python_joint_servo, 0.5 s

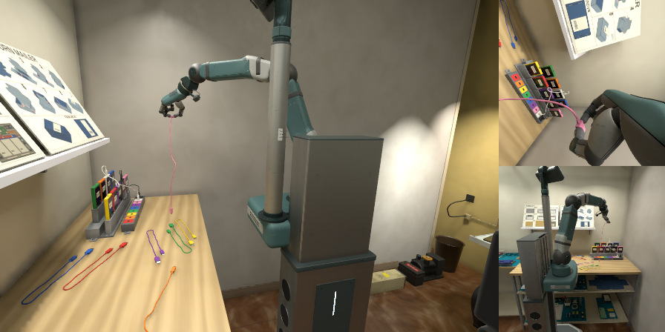R joints -50 12 80 39 -49, 468 464 483, 57 -3 -82, 5 100 0, 5, tips 18 33 106, 18 60 108, 6 45 62. Torso joints 650. Base. Camera -698 430 501, 94 -27 -20, -27 -96 3
arm.servo_j([-0.874, 0.213, 1.391, 0.684, -0.860])
arm.gripper.move(0.005)
arm.move_thumb(0.018, 0.033, 0.106)
arm.move_index(0.018, 0.060, 0.108)
arm.move_middle(0.006, 0.045, 0.062)
torso.move(0.650)
base.move(0.000, 0.000, 0.000)

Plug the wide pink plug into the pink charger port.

arm.gripper.move(0.000)
arm.move_thumb(0.018, 0.038, 0.104)
arm.move_index(0.019, 0.054, 0.105)
base.move(0.000, 0.000, -0.001)
